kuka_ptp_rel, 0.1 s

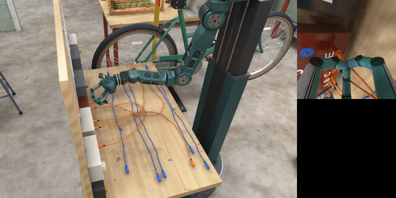R joints 22 9 87 61 -19 139, 625 -116 58, 74 16 -65, -66 32 -68, 1, tips 0 -6 134, 9 5 137, -9 5 137. Torso joints 726. Base. Camera 796 858 938, -33 -67 -66, -91 41 5

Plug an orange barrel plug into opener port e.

PTP_REL {A1 -0.07, A2 0.49, A3 -0.78, A4 0.62, A5 0.19, A6 -0.67}
GRIP(0.0)
SET_thumb({thumb_x 0.0, thumb_y 1.5, thumb_z -0.1})
SET_index({index_x -1.0, index_y -1.0, index_z -1.1})
SET_middle({middle_x 1.0, middle_y -1.0, middle_z -1.0})
